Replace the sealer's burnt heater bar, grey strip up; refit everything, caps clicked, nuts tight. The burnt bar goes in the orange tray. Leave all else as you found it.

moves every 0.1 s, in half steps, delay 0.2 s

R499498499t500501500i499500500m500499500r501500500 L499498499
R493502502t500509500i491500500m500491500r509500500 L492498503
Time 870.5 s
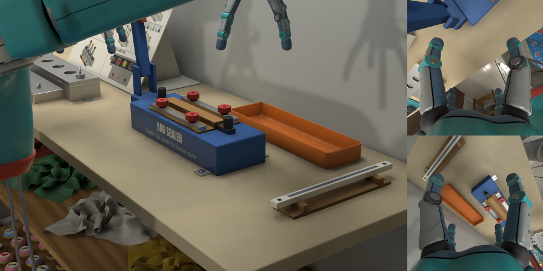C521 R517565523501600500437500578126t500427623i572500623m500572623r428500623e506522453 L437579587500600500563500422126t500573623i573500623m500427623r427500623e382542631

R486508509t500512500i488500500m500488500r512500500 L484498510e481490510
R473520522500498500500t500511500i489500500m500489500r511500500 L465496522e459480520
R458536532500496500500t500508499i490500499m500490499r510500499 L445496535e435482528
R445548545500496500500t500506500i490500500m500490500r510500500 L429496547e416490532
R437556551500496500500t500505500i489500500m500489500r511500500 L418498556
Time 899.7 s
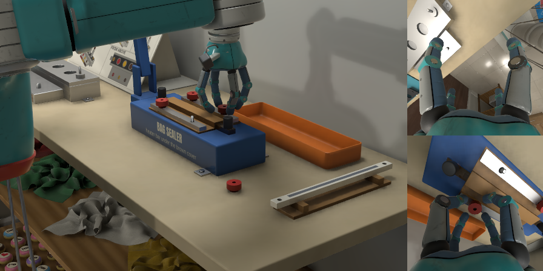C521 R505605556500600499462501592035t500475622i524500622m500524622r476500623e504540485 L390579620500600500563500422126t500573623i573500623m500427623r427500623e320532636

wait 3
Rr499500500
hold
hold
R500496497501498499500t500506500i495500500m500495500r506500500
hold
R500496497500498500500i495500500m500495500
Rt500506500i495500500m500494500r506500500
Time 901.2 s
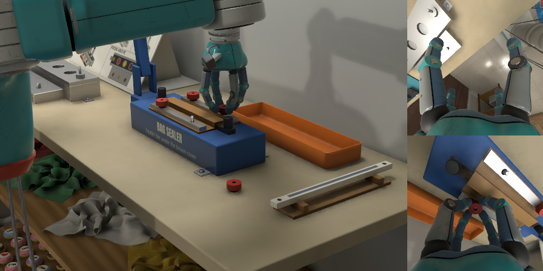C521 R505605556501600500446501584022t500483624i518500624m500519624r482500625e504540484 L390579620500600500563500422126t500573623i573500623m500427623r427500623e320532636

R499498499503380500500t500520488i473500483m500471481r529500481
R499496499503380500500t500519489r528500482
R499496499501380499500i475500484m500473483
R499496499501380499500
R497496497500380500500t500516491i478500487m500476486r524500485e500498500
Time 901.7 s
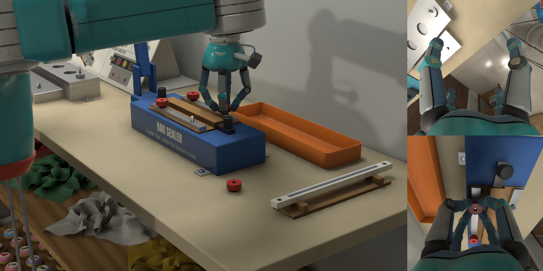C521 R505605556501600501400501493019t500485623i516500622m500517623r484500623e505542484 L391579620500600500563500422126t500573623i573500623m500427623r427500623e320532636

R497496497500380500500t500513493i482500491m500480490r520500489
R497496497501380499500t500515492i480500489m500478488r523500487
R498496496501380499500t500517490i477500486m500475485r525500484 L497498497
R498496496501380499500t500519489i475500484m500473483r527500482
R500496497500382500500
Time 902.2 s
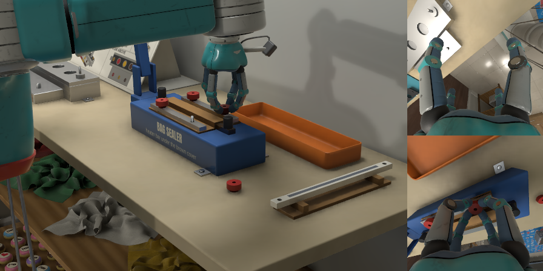C521 R505605556500600501472501404019t500484623i516500623m500517623r484500623e505543484 L390579620500600500563500422126t500573623i573500623m500427623r427500623e320532636

R500496497500382500500
R500496497501382499500
R500496497501380499500
R500496497501380499500
R500496497501380499500
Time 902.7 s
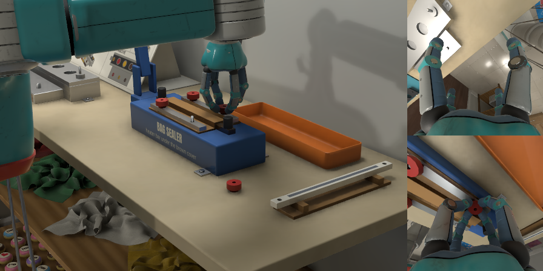C521 R505605556500600501573501431019t500484623i516500623m500517623r484500623e505544484 L390579620500600500563500422126t500573623i573500623m500427623r427500623e320532636

R500494497501380499500
R501494499500378500500t500517491i477500487m500476486r525500485
R501496499500380500500t500519489i475500485m500473484r527500483
R501496499501382499500
R501496499501382499500i475500484
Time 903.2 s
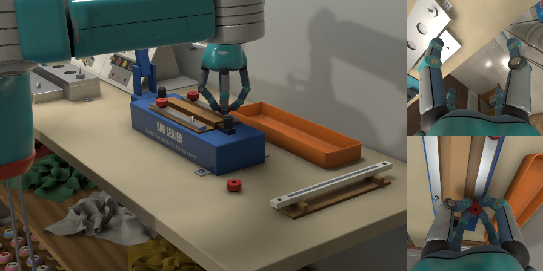C521 R505605556499600500594500533019t500484623i517500623m500517623r484500623e505545484 L390579620500600500563500422126t500573623i573500623m500427623r427500623e320532636

R501496499501380499500
R500496500500380500500e499496501
R500494500500390500500t500515492i480500489m500479489r521500488
R500496500500432500500t500505498i493500497m500492497r508500497
R499496499501484499500t500499500i501500500m500501500r499500500
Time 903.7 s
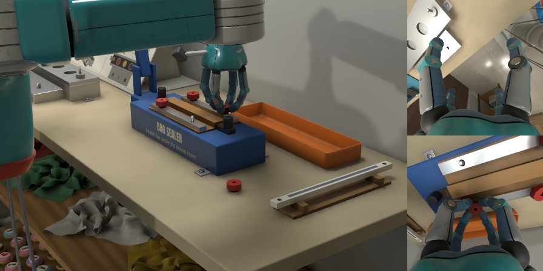C521 R505605556500600499526501597019t500484623i517500623m500517623r484500623e505545484 L390579620500600500563500422126t500573623i573500623m500427623r427500623e320532636

R499496499500546500500t500498500i502500500m500502500r498500500
R499496499500594500500t500497500i503500500m500503500r497500500
R500496500500616500500t500496499i504500499m500503499r496500499
R499498499500620500500t500493499i507500499m500506499r493500499
R499498499499622501500t500494500i505500500m500504500
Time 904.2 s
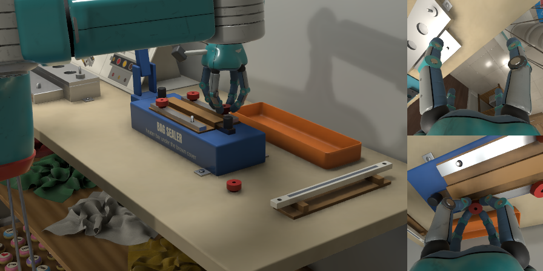C521 R505604556500600500566500575026t500481623i520500623m500520623r481500623e505545484 L390579620500600500563500422126t500573623i573500623m500427623r427500623e320532636

R499498499499622501500t500496500r496500500
R499496499500622500500
R499496499500620500500
R499496499500622500500
R499498499500622500500
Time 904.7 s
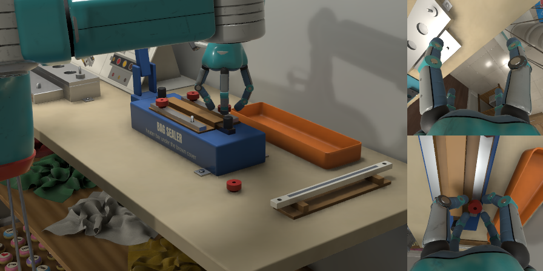C521 R505604556500600501596500474036t500475623i525500623m500524623r475500623e505545483 L390579620500600500563500422126t500573623i573500623m500427623r427500623e320532636

R499498499500620500500e500492500
R499498499499622501500
R499496499499620501500
R499498499500622500500
R499496499500622500500
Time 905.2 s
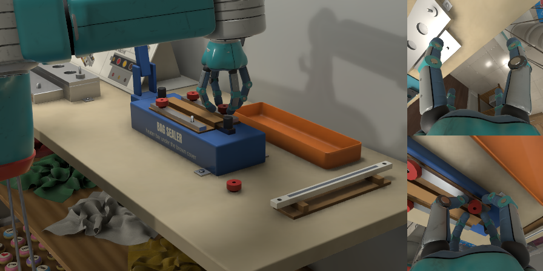C521 R505605556500600501519501402036t500475623i525500623m500524623r475500623e505543483 L390579620500600500563500422126t500573623i573500623m500427623r427500623e320532636

R499496499500622500500
R500498500499622501500
R500498500499622501500
R499496499497620500500
R499496499499620499500
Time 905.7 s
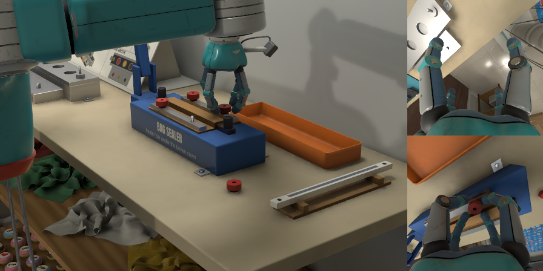C521 R505605556500600501420501440036t500475623i525500623m500524623r475500623e505543484 L390579620500600500563500422126t500573623i573500623m500427623r427500623e320532636

R499498499500620500500
R499498499500620500500e499490501
R499496499499622501500
R497496500500620500500t500503500i496500500m500495499r504500500
R499498499500620500500t500504500
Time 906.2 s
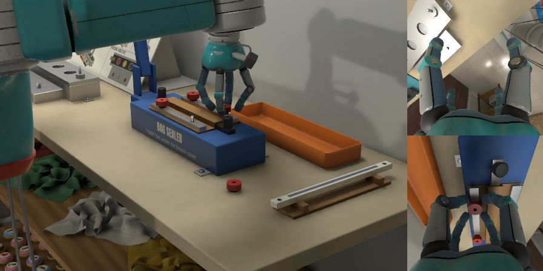C521 R505604556501600500411501545036t500475623i525500623m500524623r475500623e504541484 L390579620500600500563500422126t500573623i573500623m500427623r427500623e320532636

R499498499499614501500t500504500i495500500m500495500r504500500
R499496499499572501500t500504500i495500500m500495500r505500500
R499496499500526500500t500504500i495500500
Rt500504500i495500500m500495500r505500500
R501498499500500500500t500504500i495500500m500499500r505500500
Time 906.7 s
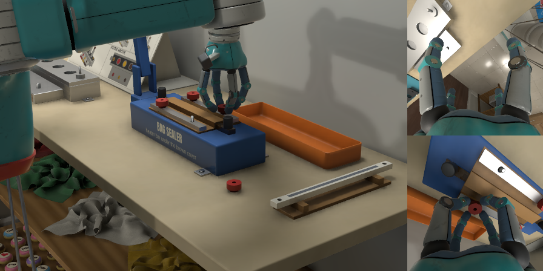C521 R505604556500600500466500594025t500480623i519500623m500519623r481500623e504540484 L390579620500600500563500422126t500573623i573500623m500427623r427500623e320532636

Rt500504500i499500500m500500499r500500499
R499498499t500504498i493500497m500492496r507500497
R499498499500492500500t500510494i483500490m500481490r516500491
R500498500501450499500t500514491i477500486m500475486r523500487
R499496499501406499500t500512494i480500489m500479489r519500490
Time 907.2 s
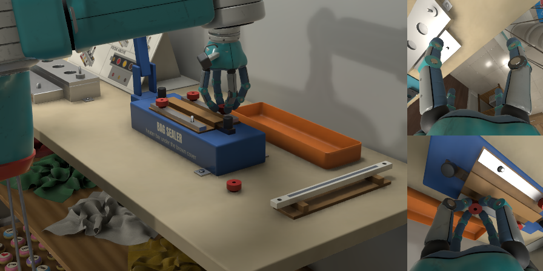C521 R505605556500600500464500593021t500483623i517500623m500518623r482500623e504540484 L390579620500600500563500422126t500573623i573500623m500427623r427500623e320532636

R499496499501384499500t500510495i483500491m500482491r517500492
R499496499500380500500i484500492m500483492r516500492
R499496499500380500500t500509496i485500493m500484493r515500493
R499496499501378499500t500508496i486500493m500485493r514500493
R499496499501378499500
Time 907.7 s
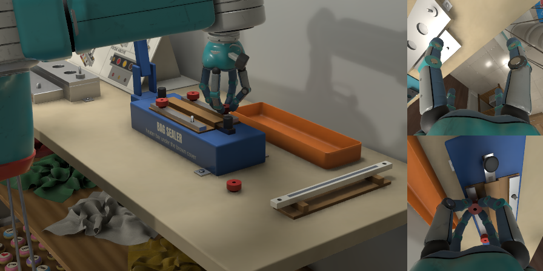C521 R505605556501600500402501521020t500484622i516500623m500517623r483500623e504542484 L390579620500600500563500422126t500573623i573500623m500427623r427500623e320532636

R499496499500378500500
R499496499500380500500i487500494r513500494
R499496499501378499500m500486494
R499496499503378500500
R499496499500378500500
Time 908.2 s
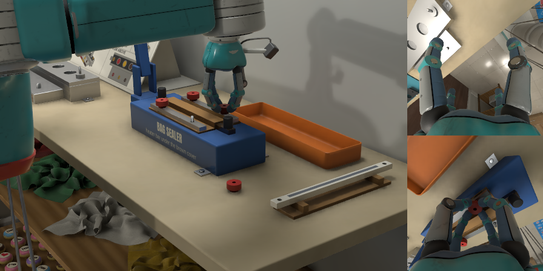C521 R505605556501600501447501415020t500483622i517500623m500517623r483500623e505543484 L390579620500600500563500422126t500573623i573500623m500427623r427500623e320532636

R500496497500380500500
R500496497501378499500e501496496
R500496497503378500500
R500496497501378499500
R500496497500378500500
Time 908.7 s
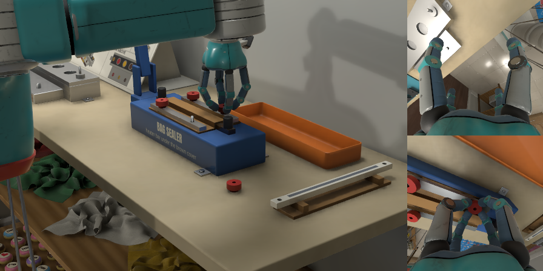C521 R505604556500600501543501410020t500483622i517500623m500517623r483500623e505543483 L390579620500600500563500422126t500573623i573500623m500427623r427500623e320532636

R500496497500378500500
R500496497501378499500
R500496497501378499500
R500496497500380500500
R500496497500380500500
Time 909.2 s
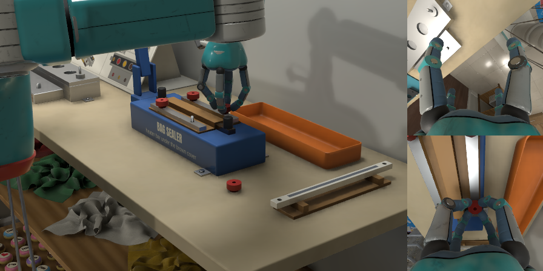C521 R505604556500600501600500499020t500483622i517500623m500517623r483500623e505545483 L390579620500600500563500422126t500573623i573500623m500427623r427500623e320532636

R500496497500378500500
R500496497501378499500
R500496497501380499500
R500496497500388500500t500506497i490500495m500490495r509500496
R499496499500430500500t500502500i496500499m500496499r503500499
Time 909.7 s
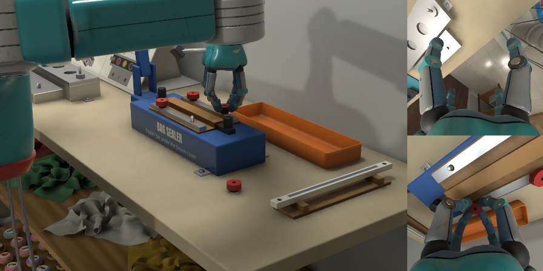C521 R505604556500600500536500593020t500483622i517500623m500517623r483500623e505546483 L390579620500600500563500422126t500573623i573500623m500427623r427500623e320532636

R499496499500484500500t500499500i501500500m500501500r499500500
R500496497500546500500t500498500i502500500m500502500r498500500
R500498497500594500500t500497500i503500500m500503500r497500500e500490500
R500498500499614501500t500495500i504500500m500504500r496500500
R500496500499620501500t500495500i506500499m500506499r495500500
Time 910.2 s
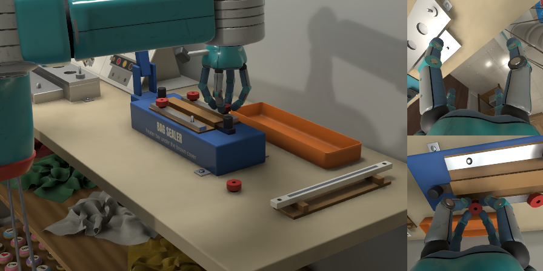C521 R505604555500600500549500587025t500481623i520500623m500520624r481500623e505545483 L390579620500600500563500422126t500573623i573500623m500427623r427500623e320532636

R497498500499622501500t500496500m500504499
R499498499500622500500i503500500r497500500
R499496499500620500500m500501500
R499496499500622500500
R499498499499620501500
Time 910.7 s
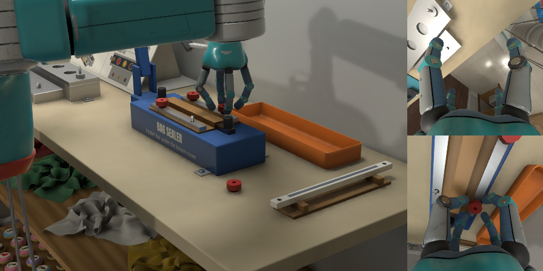C521 R505604556500600501599501484035t500476623i525500623m500525623r476500623e505544483 L390579620500600500563500422126t500573623i573500623m500427623r427500623e320532636

R499498499499620501500
R499496499499620499500
R499496499499620499500
R497496500500622500500
R499498499500622500500
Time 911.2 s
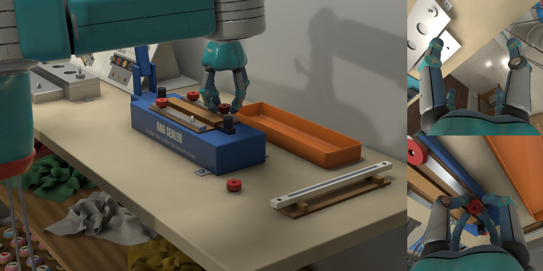C521 R505604556500600501540500408035t500476623i525500623m500525623r476500623e505543483 L390579620500600500563500422126t500573623i573500623m500427623r427500623e320532636

R499498499500620500500
R499498499500620500500
R500498500499620501500
R500498500499622501500
R499498499500620500500e499490504
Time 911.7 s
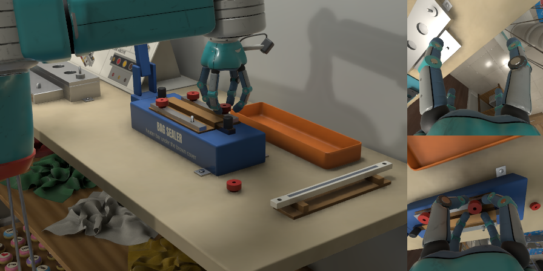C521 R505604556500600501427501431035t500476623i525500623m500525623r476500623e505543484 L390579620500600500563500422126t500573623i573500623m500427623r427500623e320532636

R499496499500620500500
R499496499500620500500
R499496499499622501500
R499498499499620501500
R499498499500622500500t500503500i496500500m500496500r504500500
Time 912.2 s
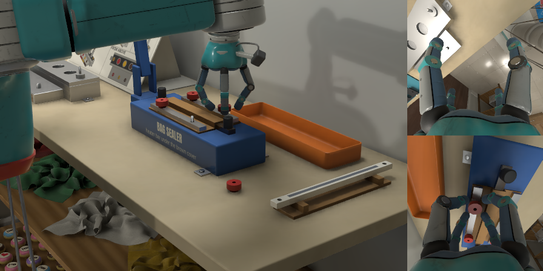C521 R505604556501600500403501524035t500476623i525500623m500525623r476500623e505541484 L390579620500600500563500422126t500573623i573500623m500427623r427500623e320532636

R499498499500622500500t500504500i495500500m500495500r505500500
R499496499499612501500t500504500i495500500
R500496500499570501500t500504500i495500500m500495500r505500500
R499498499500526500500t500504500i495500500m500495500r505500500
R499498499t500504500i495500500m500495500r505500500
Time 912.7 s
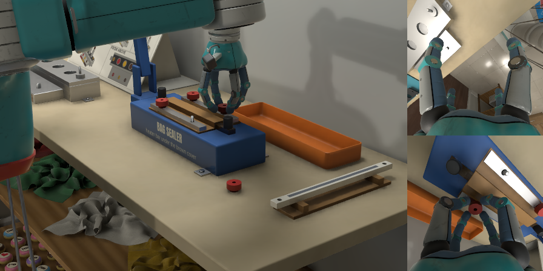C521 R505604556500600500465500594026t500480623i520500623m500520623r480500623e504540484 L390579620500600500563500422126t500573623i573500623m500427623r427500623e320532636

Rt500504500i494500500m500499500r501500500
R499496499500492500500t500501499i496500498m500496498r504500498
R499498499500450500500t500504497i491500495m500491495r509500495
R499498499500406500500t500506497i490500495m500489495r511500495
R499496499501384499500
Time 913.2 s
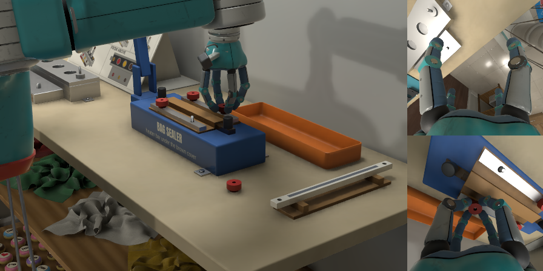C521 R505605556500600500453500588022t500482623i517500624m500518623r482500623e504540484 L390579620500600500563500422126t500573623i573500623m500427623r427500623e320532636

R499496499501378499500t500505498
R499496499501378499500m500491496
R499496499501378499500
R499496499500378500500
R499496499500378500500
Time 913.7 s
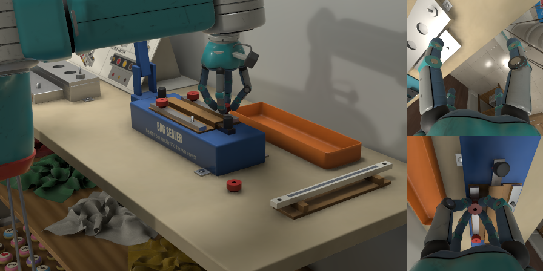C521 R505605556501600500400501499021t500483623i517500623m500518623r483500623e505542484 L390579620500600500563500422126t500573623i573500623m500427623r427500623e320532636

R499496499501380499500
R500496497501378499500
R500496497501378499500
R499496499500378500500
R499496499500378500500e500498497
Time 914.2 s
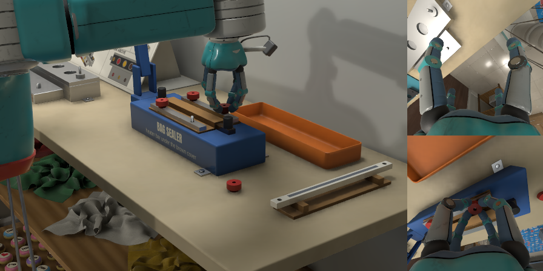C521 R505605556501600501457501410021t500483623i517500623m500517623r482500623e505543484 L390579620500600500563500422126t500573623i573500623m500427623r427500623e320532636

R499496499500378500500t500507497i489500495m500490496r511500495
R500496497503380500500
R500496497503378500500
R500496497501378499500t500505498i491500496m499492497r510500496
R499496499500378500500t500507497i489500495m499491496r511500495
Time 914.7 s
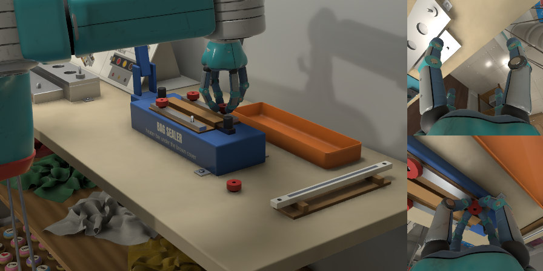C521 R505604556500600501562501422021t500483623i517500623m500517623r483500623e505544483 L390579620500600500563500422126t500573623i573500623m500427623r427500623e320532636

R499496499500380500500t500508496i488500494m499489495r512500494
R500496497501380499500t500507497i489500495m499490496r511500495
R500496497501378499500t500506498i491500496m499492497r509500496
R500496497501376499500m499492496
R499496499500378500500t500507497i489500495m499490496r510500496
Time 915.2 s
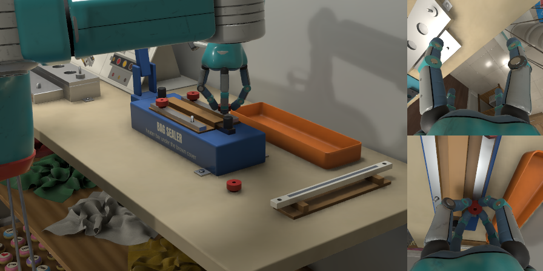C521 R505604556500600501598500521021t500483623i517500623m500517623r483500623e505545483 L390579620500600500563500422126t500573623i573500623m500427623r427500623e320532636

R500496497500380500500t500507496i487500494m499489495r512500495
R499496499501380499500t500508496i486500493m499487494r513500494
R499496499501388499500t500505498i491500496m499492497r508500497
R499496499500428500500t500502500i497500499m500497499r503500499
R499496499500482500500t500499500i501500500m500501500r499500500
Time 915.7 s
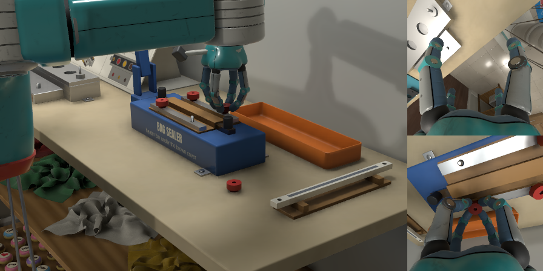C521 R505604556500600500526500596021t500483623i517500623m500517623r483500623e505546484 L390579620500600500563500422126t500573623i573500623m500427623r427500623e320532636

R499496499500544500500t500498500i502500500m500502500r498500500
R499496499500590500500t500496500i503500500m500503500r497500500e500492500
R499496499499610501500t500495500i504500500m500504500r496500500
R499496499499614501500t500495500i506500500m500505500r494500500
R500498500500614500500
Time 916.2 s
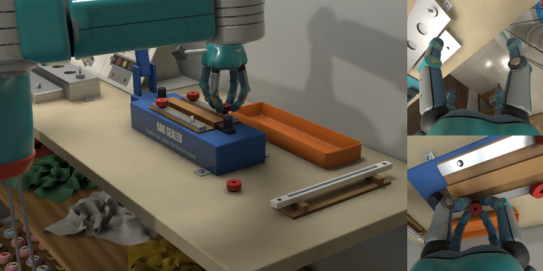C521 R505604556499600500572500569030t500478623i521500624m500521623r479500623e505545484 L390579620500600500563500422126t500573623i573500623m500427623r427500623e320532636

R500498500500614500500t500498500i503500500r497500500
R499496499500614500500
R499496499500614500500
R499496499499614501500
R499498499499616501500t500504500i495500500m500495500r505500500
